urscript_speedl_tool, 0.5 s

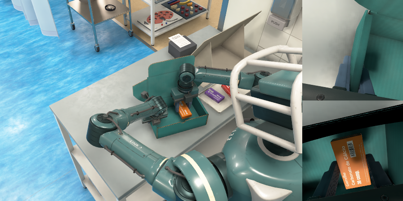R 137 965 849, 0 100 0, 94 0 34, 47. L -7 1003 807, -13 91 40, 95 -1 32, 9. Base. Camera 1888, 0 73 68, 100 1 0

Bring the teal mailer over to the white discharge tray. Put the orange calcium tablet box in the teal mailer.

speedl(in_tool([0.004, 0.002, 0.089, 0.00, -0.01, 0.00]), a=5) # right
rq_move(119) # right
speedl(in_tool([0.000, 0.000, 0.000, 0.00, 0.00, 0.00]), a=5) # left
rq_move(245) # left
set_base([0.000, 0.000, 0.000])
